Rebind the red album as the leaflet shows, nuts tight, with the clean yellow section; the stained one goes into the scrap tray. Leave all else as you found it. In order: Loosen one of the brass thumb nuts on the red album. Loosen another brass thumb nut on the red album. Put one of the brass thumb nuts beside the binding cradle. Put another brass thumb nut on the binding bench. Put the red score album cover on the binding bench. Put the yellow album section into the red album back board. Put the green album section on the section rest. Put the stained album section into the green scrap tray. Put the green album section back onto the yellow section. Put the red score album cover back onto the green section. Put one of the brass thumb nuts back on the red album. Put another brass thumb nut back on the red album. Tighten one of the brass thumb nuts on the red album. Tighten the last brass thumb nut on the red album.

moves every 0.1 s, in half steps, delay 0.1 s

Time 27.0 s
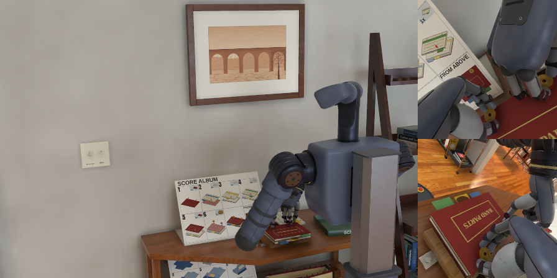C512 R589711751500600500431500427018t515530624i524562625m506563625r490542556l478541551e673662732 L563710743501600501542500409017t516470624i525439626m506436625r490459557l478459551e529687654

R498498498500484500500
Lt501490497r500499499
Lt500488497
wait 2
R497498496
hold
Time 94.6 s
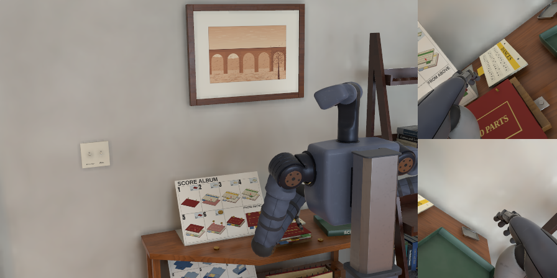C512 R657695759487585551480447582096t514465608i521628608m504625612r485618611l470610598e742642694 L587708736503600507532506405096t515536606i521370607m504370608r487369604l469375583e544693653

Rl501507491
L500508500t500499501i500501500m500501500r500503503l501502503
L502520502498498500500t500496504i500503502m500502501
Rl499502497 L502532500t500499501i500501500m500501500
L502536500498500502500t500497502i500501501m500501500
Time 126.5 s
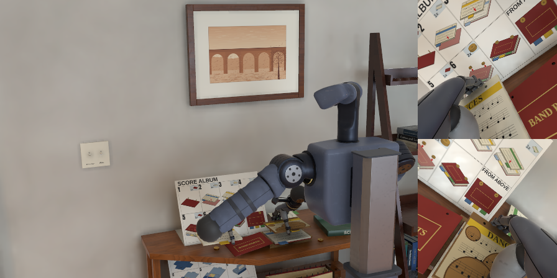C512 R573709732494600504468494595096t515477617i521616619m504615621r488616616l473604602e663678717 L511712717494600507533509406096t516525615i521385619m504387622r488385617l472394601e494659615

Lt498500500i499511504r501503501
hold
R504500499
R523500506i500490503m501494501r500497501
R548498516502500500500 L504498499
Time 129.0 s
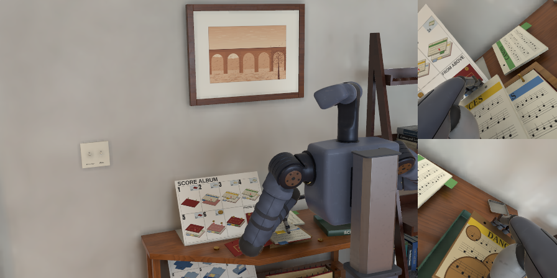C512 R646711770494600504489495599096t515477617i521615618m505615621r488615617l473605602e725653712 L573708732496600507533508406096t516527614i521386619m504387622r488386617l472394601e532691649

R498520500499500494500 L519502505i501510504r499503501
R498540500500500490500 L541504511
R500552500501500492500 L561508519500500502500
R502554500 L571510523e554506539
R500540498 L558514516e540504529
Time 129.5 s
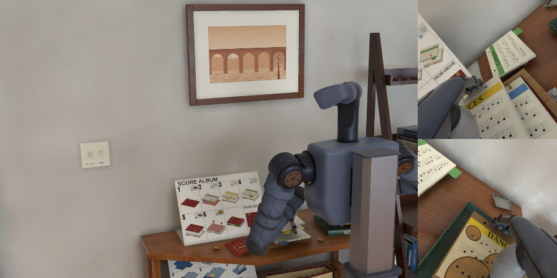C512 R646722771499600504489496599096t515477617i521615618m505615621r488615617l473605601e722658711 L585710736496600507533508406096t516527614i521386619m504387622r488386617l472394601e542692655

R500524498 L532516508
R498510498 L511516502500500500500
R498502498 L500512500
Rt499506502m499494502r500496502 L500510500
L500508500
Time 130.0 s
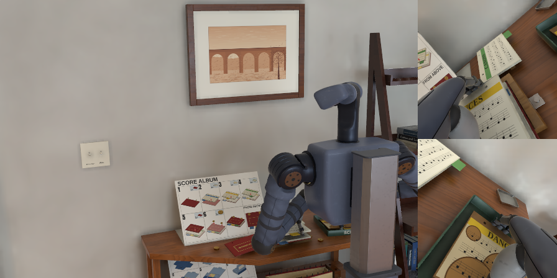C512 R646725770499600504489496599096t514477617i521615618m504615621r488615617l473606601e721660711 L589714737495600507533508406096t516527614i521386619m504387622r488386617l472394601e545693656

hold
Rr501494502
hold
L500500500
Rt503504502i500492503m500495501r500496502
Rt500501501i500498501m500498500r500499501l500501500 L500502500i499510504r501502501
Rt499499500i500501500m500501500r500501499 L500504500
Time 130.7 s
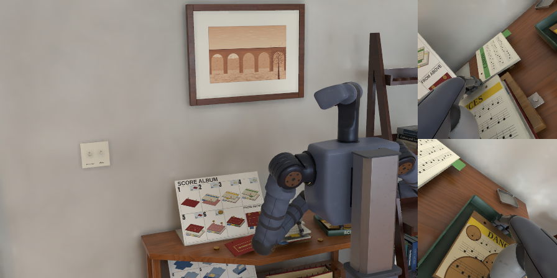C512 R646725770499600504489496599096t516477617i521616618m504615621r488615618l473606601e721660711 L589715737495600507533508406096t516527614i521386619m504387622r488386617l472394601e545693655

Rt499499499i500502499m500502499r500502498l500502499 L500506498
R500498500t502497498i500503498m500503498r500503497l500504497 L500506498
R500484500t501496497i500504496m500504496r500504497l500504497 L500504500
R500468500t498495496i500504496m500506494r500506495l500510492
R500450500t498498498i500502498m500505496r500505497l499510492
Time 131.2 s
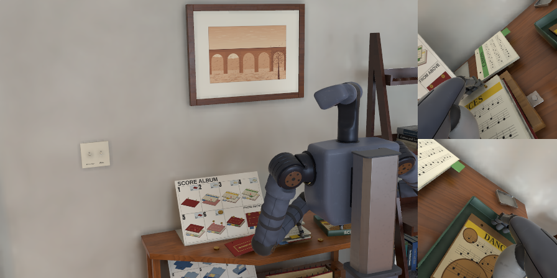C512 R646722770499600504489496599096t516471614i521621614m504620617r488620613l473610598e722659711 L589717737495600507533508406096t516527614i521386619m504387622r488386617l472394601e545693655

R500440500m500502498
R500448500l499504496
R500462500
R500480500
Re501490506
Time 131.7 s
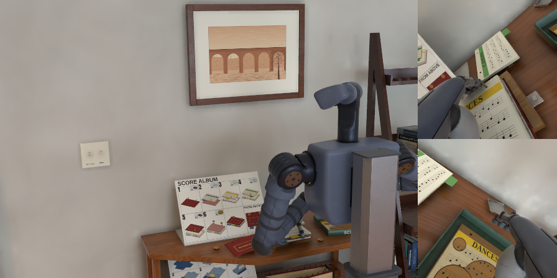C512 R646710771499600504489496599096t515471613i521622614m504622615r488623611l472617592e724655713 L589717737495600507533508406096t516527614i521386619m504387622r488386617l472394601e545693655

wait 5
R500500498
hold
hold
hold
L500506498
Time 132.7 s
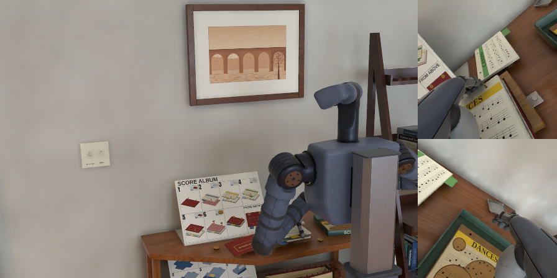C512 R646710770499600504489496599096t515471613i521622614m504622615r488623611l472617592e724654713 L589717737495600507533508406096t516527614i521386619m504387622r488386617l472394601e545693655

L500514498i501511503r500503501
L500516500
L500512500
L500506498
hold
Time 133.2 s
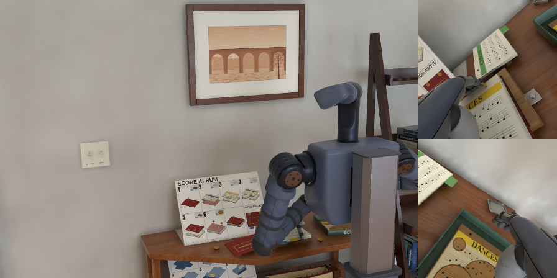C512 R646710770499600504489496599096t515471613i521622614m504622615r488623611l472617592e724654713 L589720737495600507533508406096t516527614i522386619m504387622r488386617l472394601e544693654

hold
Rt500497498i500503498m500503498r500503497l499504496 Lt499499501i500507503m500506501r500502501
Li500502501m500502500r500501500
Rr500502498 Lt500501499i500499499m500499499r500499499l500499499
Ri500501499 Lt499503498i500498499m500498499r500498499l500498498
Lt500504497i500498498m500497498r500497498l500496497
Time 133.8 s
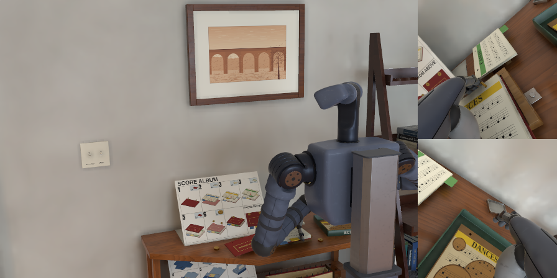C512 R646710770499600504489496599096t515468611i521625612m504625613r487626609l471621588e724654713 L589720737495600507533508406096t516528613i521384618m504385621r488384616l472395602e544693654

Lt500504496i500497497m500496497r500496497
Lt500505495i500493494m500489491r500492493l499487489
Lt500504495m500491493r500493494
Li500495497m500495495l499491492
Lt500499501m500499499
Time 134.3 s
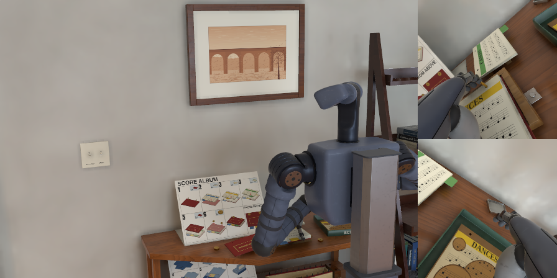C512 R646710770499600504489496599096t515468611i521625611m504625613r487626609l471621588e724654713 L589720737495600507533508406096t515535607i522377612m504375613r488376609l472385594e544693654

Lt500497504l499496496
L500500500l499496496
Lt500498503l499496496
Ll499496496
hold
hold
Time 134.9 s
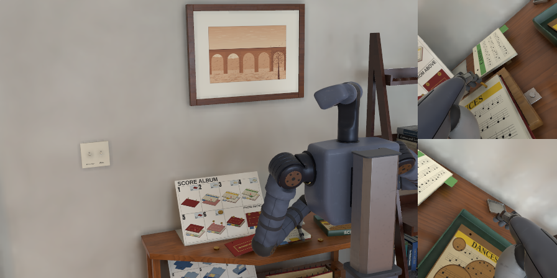C512 R646710770499600504489496599096t515468611i521625611m504625613r487626609l471621588e724654713 L589720737495600507533508406096t516532611i522375611m504374613r488375609l471379588e544693654

L500496500
L500478500
R498498500500498500500 L496458499
R488496500498486502500 L476442492
R473496499498472502500 L450438483e462490501
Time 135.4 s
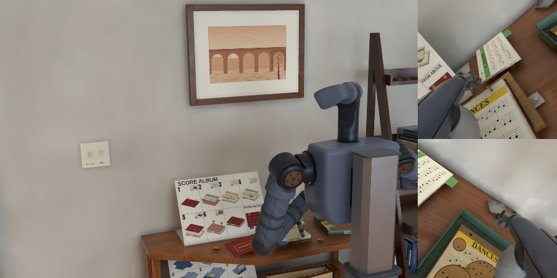C512 R645710770499600504487496599096t515468611i521625611m504625613r487626609l471621588e724654713 L588713737495600507533508406096t516532612i522375611m504374613r488375609l470378588e545693655

R457494500500456502500 L417456471r499499500e433486478
R445492500501444504500 L391478463
R441490501499438504500 L382488459
R439492501499438504500 L384488458
R440496505501438504500 L385488460
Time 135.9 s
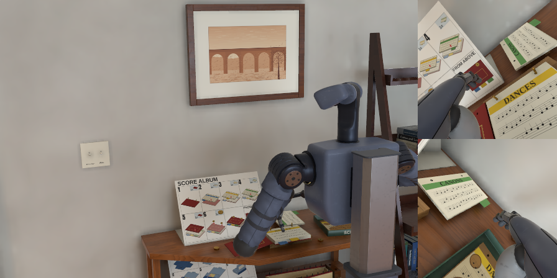C512 R630708770495600501438496578096t515468611i521625611m504625613r487626609l471621588e721650718 L559704727495600507533508406096t515532611i522375611m504374613r487374609l470378588e522687641

R438498505499436504500 L385486460502500502500e410442419
R432498508499436504500 L384484458515498505500e412428398
R425500512501438504500 L384484456528494509500e424416376
R419504515500438502500 L386482454535494512500
R416508518500436500500 L388480456537494513500e447384382
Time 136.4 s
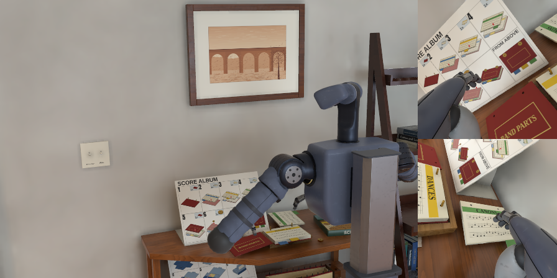C512 R613709773493600497407495536096t515468611i521625611m504625613r487626609l471621588e710648728 L530700717490597521534523409096t515532611i522375611m504374613r487374609l470378588e503672619

R414512520500438500500 L397482460535496514500e465390401
R417514522500442502500 L406486467532496510500e494422416
R430512517500452502500 L426490473524496508500
R449508511502464502500 L447494477516496507500
R475504507502480502500 L471498487509498504500
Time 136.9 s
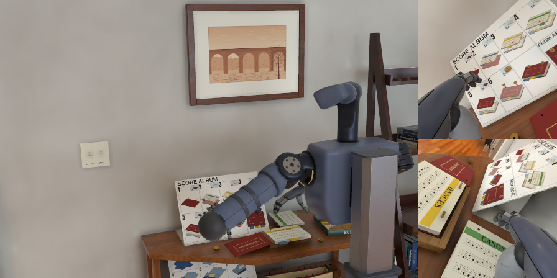C512 R592712777495600493401494484096t515468611i521625611m504625613r487626609l471621588e679651737 L505695709481586546533550420096t515532611i522375611m504374613r487374609l470378588e497648593

L491500496
hold
R500502502
hold
L500500498
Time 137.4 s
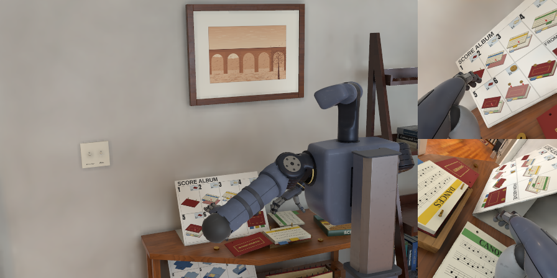C512 R590712778495600494402493479096t515468611i521625611m504625613r487626609l471621588e673651738 L503695708479585549533553422096t515532611i522375611m504374613r487374609l470378588e499649590

R500512502
R499528506500502498500
R497540505
R498544502
R500536500
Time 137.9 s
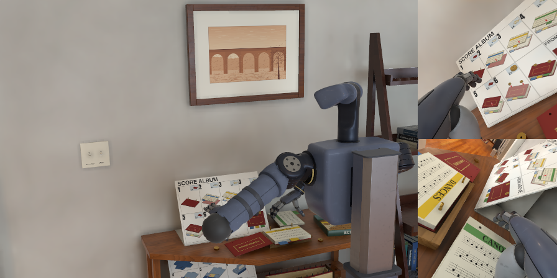C512 R590720779496600493402494480096t515468611i521625611m504625613r487626609l471621588e668654736 L503695708479585548533553422096t515532611i522375611m504374613r487374609l470378588e500649589

R500524500
R500512500
hold
hold
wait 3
R502498502
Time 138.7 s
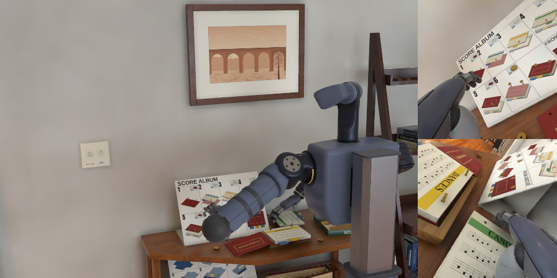C512 R589723779495600494402494480096t515468611i521625611m504625613r487626609l471621588e666656735 L503695708479585548533553422096t515532611i522375611m504374613r487374609l470378588e500649589

hold
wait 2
Rt500506504i500495504m500495504r500495504l501495505
hold
Ri500495504m500495504r500495504l501495504
Rt500499500i500494504m500495504r500495504l500496504
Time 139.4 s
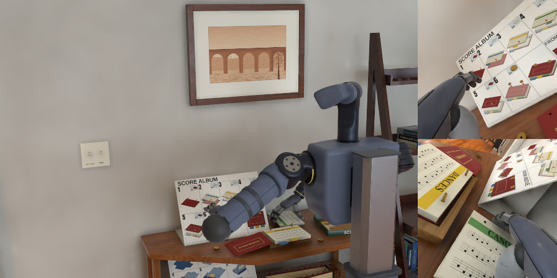C512 R590723779495600494402494480096t515473614i521621615m504621616r488622612l472617593e667656735 L503695708479585548533553422096t515532611i522375611m504374613r487374609l470378588e500649589

R498500500t500496497i500494504m500495504r500495504l500496503
Ri500499500m500494504r500494504l500497503
Rm500494504r500494504l500495504
Rm500493503r500493504l500495504
Rt500502502i500498501m500499500r500498501
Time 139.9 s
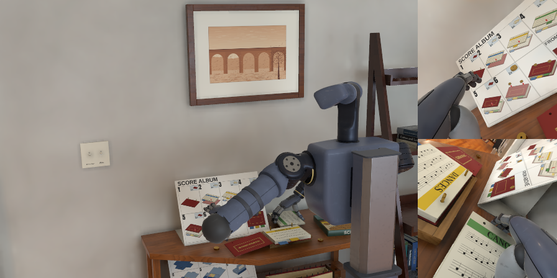C512 R589723779495600494402494480096t515469612i521618617m504614622r488615617l472612597e666656735 L503695708479585548533553422096t515532611i522375611m504374613r487374609l470378588e500649589

Rt500508505i500495503m500500499r500497501
Rt500512506i500493503m500499499r500497501
Ri500494503m500496501
Rt498506502m500494501r500494502
Rt496502501i500493503r501493502
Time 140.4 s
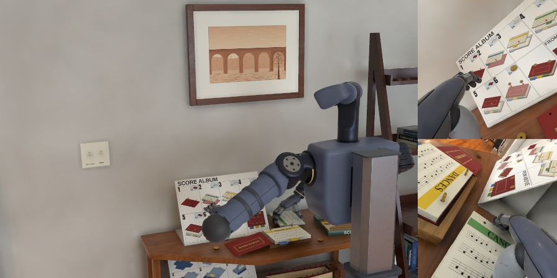C512 R590723779496600494402494480096t518478617i521616618m504615621r487615618l472608600e666655735 L503695708479585548533553422096t515532611i522375611m504374613r487374609l470378588e500649589

Rt495501500i500492503m501493501
Rt495501500
hold
Rt494500500m501493502r501494502
hold
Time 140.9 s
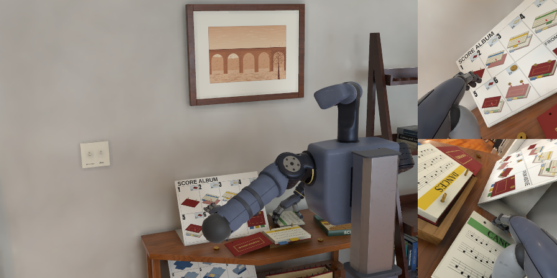C512 R589723779496600494402494480096t517477617i521616618m504614621r487615618l472608600e666655735 L503695708479585548533553422096t515532611i522375611m504374613r487374609l470378588e500649589

R500500500
R500500500
Rt496501499i500493503m500493501
R500498500
R500494500
R500486500
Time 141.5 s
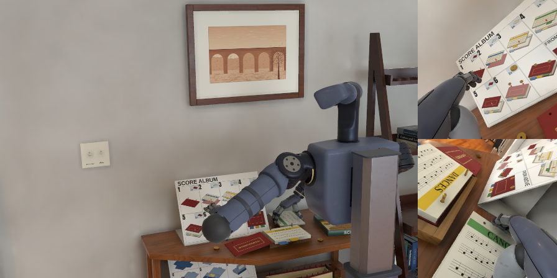C512 R589723779496600494402495480096t515475615i521615618m504613622r488614618l472608600e666655736 L503695708479585548533553422096t515532611i522375611m504374613r487374609l470378588e500649589

R500478500t498501501
R500472500
R500468500
R500468500
R500468500
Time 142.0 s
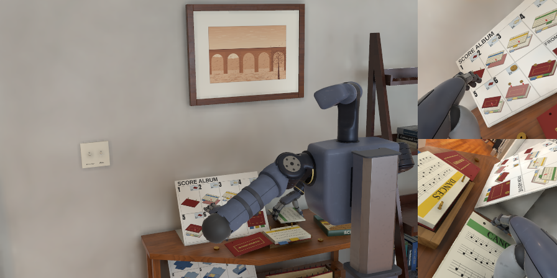C512 R589717779496600494402494480096t515474615i521614619m504613622r488614618l472608600e669654737 L503695708479585548533553422096t515532611i522375611m504374613r487374609l470378588e500649589

R500470500
R500472500e513484506
R500478498e511486506
R500486500
Rt499502500
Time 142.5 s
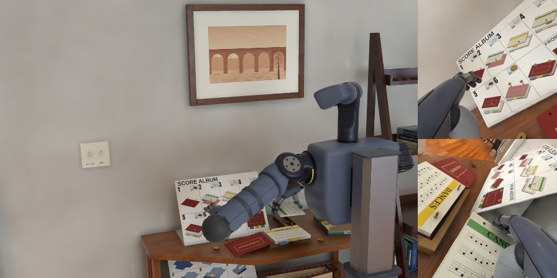C512 R589710779495600494402494480096t515474615i521614619m504613622r488614618l472608600e672650738 L503695708479585548533553422096t515532611i522375611m504374613r487374609l470378588e499649589

hold
hold
R507500480502512500500
R514498457502526500500
R524496432500540500500
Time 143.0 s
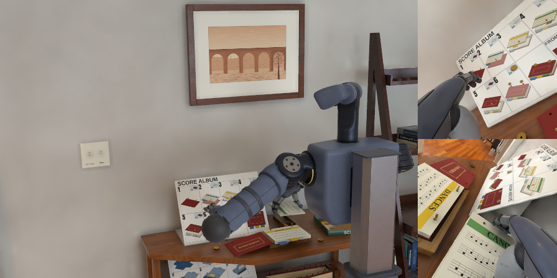C512 R590709776496600495401495486096t516474615i521614619m504613622r488614618l472608600e680651737 L503696708479585548533553422096t515532611i522375611m504374613r487374609l470378588e499649589

R527494418498550500500
R524496412498554500500e584508472
R515494416498554500500e561522466
R505494428498554500500
R497496442498554500500
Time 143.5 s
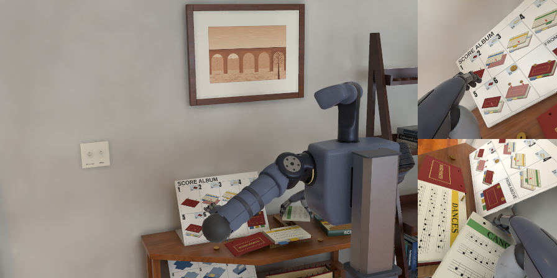C512 R596709757494600496404495528096t516474615i521614619m504613622r488614618l472608600e698653732 L503695708479585548533553422096t515532611i522375611m504374613r487374609l470378588e500649589

R491498453500556500500t496502501i500493503m501493502
R488498459500556500500
R487496464500556500500
R484498466500554498500
R482500467500554498500
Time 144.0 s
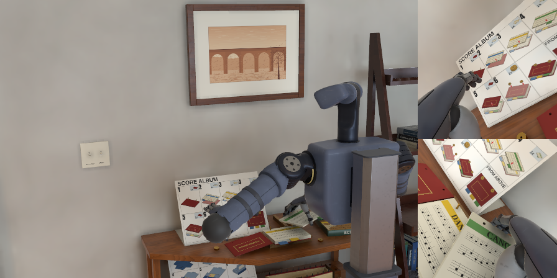C512 R594708744492600499431495572096t515474615i522614619m505613622r488614618l472608600e696666724 L503695708479585548533553422096t515532611i522375611m504374613r487374609l470378588e500649589

R480500469500554500500e434542482
R483500477500544498500
R489500484500530498500
R494500491500516498500
hold
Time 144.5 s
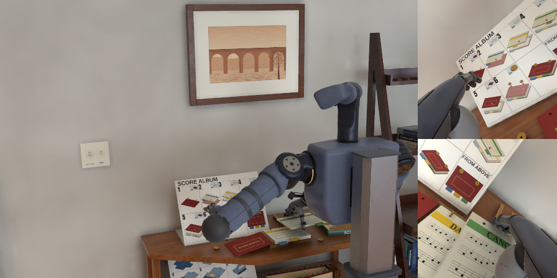C512 R589707737492600502467495594096t515474615i522614619m505613622r488614618l472608600e681676719 L503695708479585548533553422096t515532611i522375611m504374613r487374609l470378588e499649589

Rt499502501m500494501
hold
hold
hold
R480502493
R459506487502500500500
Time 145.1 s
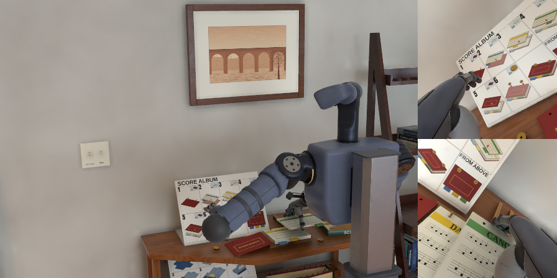C512 R589708737493600502470496595096t516474615i522614619m504613622r488614618l472608600e678677718 L503695708479585548533553422096t515532611i522375611m504374613r487374609l470378588e499649589

R437508481
R427510479
R444514484500500502500
R470518491e475502495
R489516496
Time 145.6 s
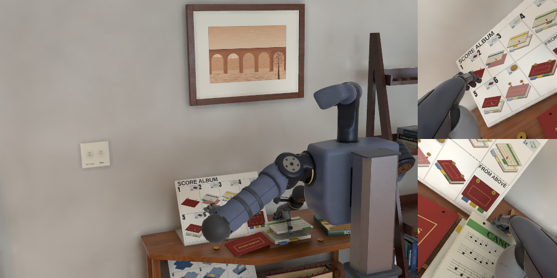C512 R573711732492600503470495595096t516474615i522614619m504613622r488614618l472608600e664679716 L503695708479585548533553422096t515532611i522375611m504374613r487374609l470378588e499649589

R498512498
R502510500t496503501r501494502
R502508500
R500506500
hold
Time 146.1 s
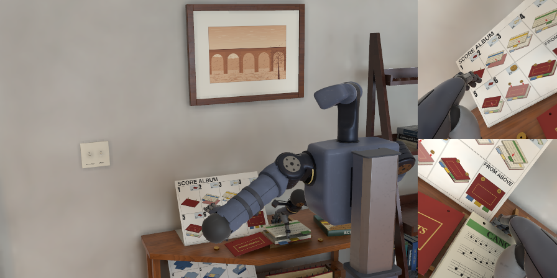C512 R573714732492600503470495595096t516475615i522614619m504613622r488614618l472608600e664679715 L503695708479585548533553422096t515532611i522375611m504374613r487374609l470378588e500649589

hold
hold
R502502500
R502504500
R500506500
R500506500
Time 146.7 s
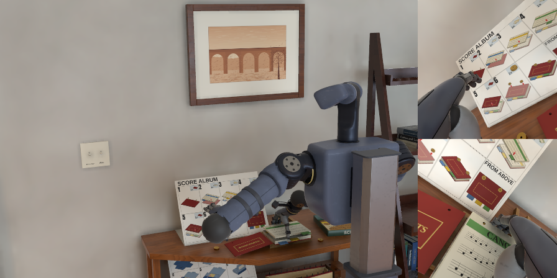C512 R573715732492600503470495595096t516475615i522614619m504613622r488614618l472608600e665680715 L503695708479585548533553422096t515532611i522375611m504374613r487374609l470378588e500649589

hold
hold
hold
R500504500
R500510500
hold
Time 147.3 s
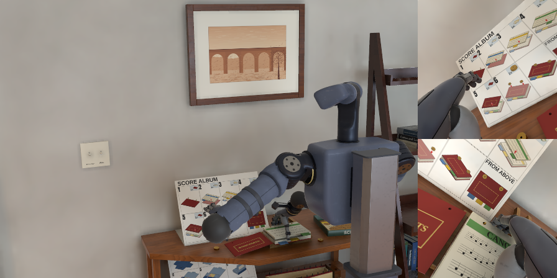C512 R573716732492600503470495595096t516475615i522614619m504613622r488614618l472608600e665680715 L503695708479585548533553422096t515532611i522375611m504374613r487374609l470378588e500649589

hold
hold
R502500500t499501500i500496501m500497500r500497501 Lt500502497i499498498m500498498r500498498l500499498
Rt500499500i500500501m500500501r500500501
Rt500498499i500501499m500501499r500501499l500501499
Rt499497498i500502498m500502498r500502498l500503498
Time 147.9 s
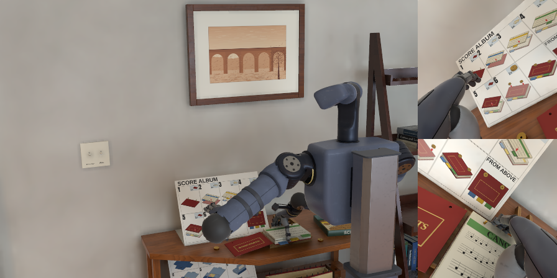C512 R573717732492600503470495595096t517474615i522616618m504614622r488615618l472608600e665680714 L503695708479585548533553422096t516534609i521374610m504373611r487372607l471379589e500649589

Rt498496497i500503497m500503497r500503497l500505497
Rt499494494i500508494m500509493r500509493l500508493
Rt500496496m500510492r500509493l499510490
Rt500499499m500507494
Rt500502502i499502499m500503498
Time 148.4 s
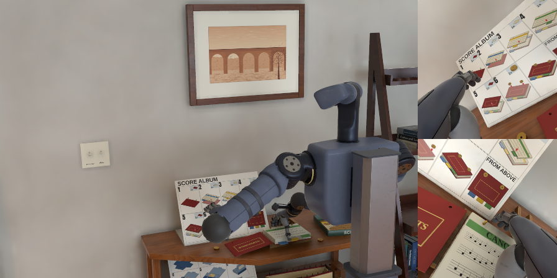C512 R573717732492600503470495595096t515466609i522623612m504624614r488624610l472616593e665680714 L503695708479585548533553422096t516534609i521373609m504372611r487372607l471380589e500649589

Rl499504496
hold
hold
R500486500
R500462500
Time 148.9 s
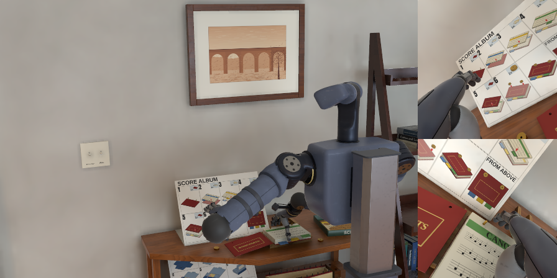C512 R573716732492600503470495595096t515469611i521625612m504626613r488625609l471621588e665680715 L503695708479585548533553422096t516534609i521373609m504372611r487372607l471380589e500649589

R520448507
R556446518e548482526
R593458530e586478527
R617474537e617476515
R627486539e633470502 L513504506498500498500
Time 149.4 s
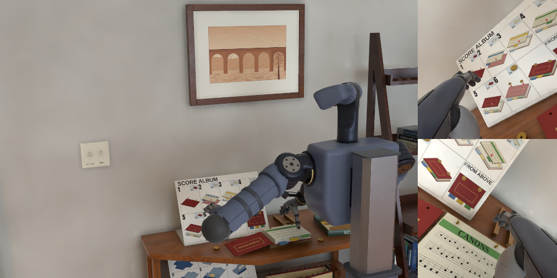C512 R587705737492600503470494595096t515469611i521625612m504626613r488625609l471621588e675677719 L503695708479585549533553422096t516534609i521373609m504372611r487372607l471379589e499649589

R629490539e637460491 L529512513492502491500
R627488539506502501500e636452479 L549522521485504484500
R627486539519504503500e633448463 L571532530478508480500
R627482537531506502500e631442449 L582538534476508478500
R629480535538508505500e624432436 L586540535475508476500
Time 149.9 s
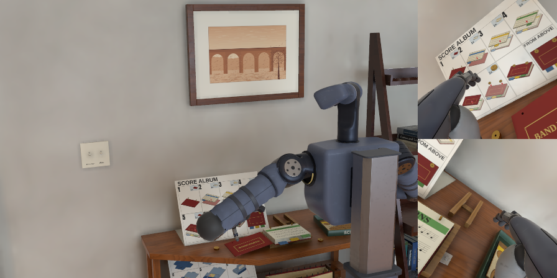C512 R626701749490598517472481594096t515469611i521625612m504626613r488625609l471621588e719662711 L519703714494593535536535414096t516534609i521373609m504372611r487372607l471379589e495654603

R624480534542508506500e614422432 L588540537475510474500
R620482533542508506500e593418434 L586538537475510474500
R601486528536508506500e567426447 L575534533478508478500
R573490521527506503500 L558526526483506483500
R543494512516504501500 L535516516490504490500
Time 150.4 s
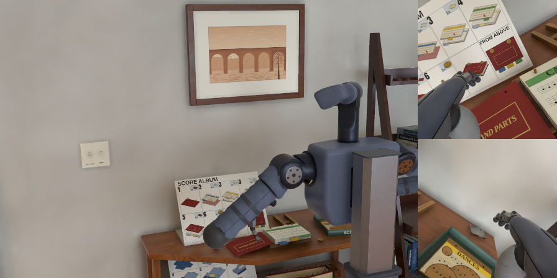C512 R653696757488587548480451585096t515469611i521625612m504626613r488625609l471621588e739645698 L540712721515598516534510406096t516534609i521373609m504372611r487372607l471379589e499668619

R517498505 L513506506
hold
L498498500500500500500
hold
L500500500
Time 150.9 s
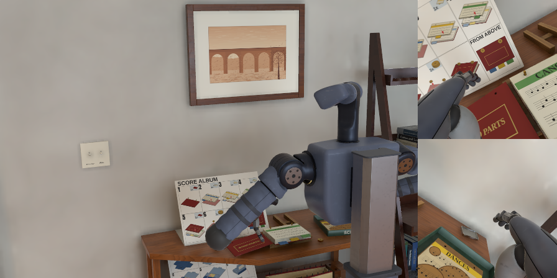C512 R657695759488585552481447582096t515469611i521625612m504626613r488625609l471621588e742641695 L543713723518598512533506406096t516534609i521373609m504372611r487372607l471379589e501671623

hold
L500502500
L500516500
L500532500
L500542500498500500500
L500544500
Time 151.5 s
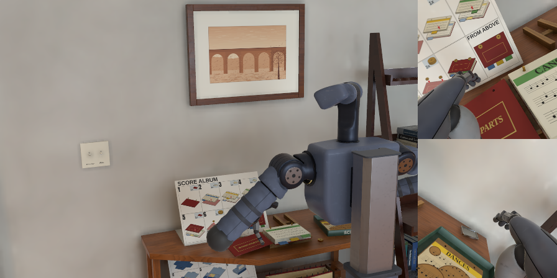C512 R657695759488585552481447583096t515469611i521625612m504626613r488625609l471621588e742641695 L543719723518598511533505406096t516534609i521373609m504372611r487372607l471379589e503673622

L500534500
L500522500
hold
L500502500
hold
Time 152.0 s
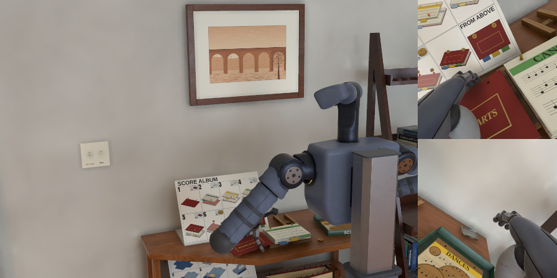C512 R657695759488585552481447583096t515469611i521625612m504626613r488625609l471621588e742641695 L543725723518598511533505406096t516534609i521373609m504372611r487372607l471379589e505674622

hold
Lt500495504i500504504m500505504r500505504l501506506
hold
Lt500496504i500505504m500505504r500505504l501505505
Lt500497503i500506505m500505504r500504504l500505504
Lt500503498i501502501m500505504r500504504l500505504
Lt500502498i500502501m500501500r500506504l500501500
